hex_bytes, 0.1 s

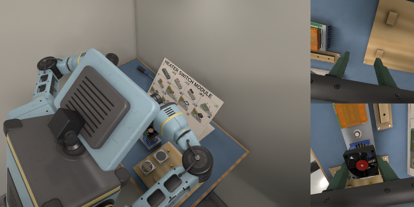R 11 855 546, 0 100 0, 78 0 62, 59. L -191 846 790, 1 100 0, -62 1 78, 55. Base. Camera 973, 3 76 64, 100 -4 0

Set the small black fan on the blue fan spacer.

7FE7F68298008008008DA8008008008008008007FB800800800
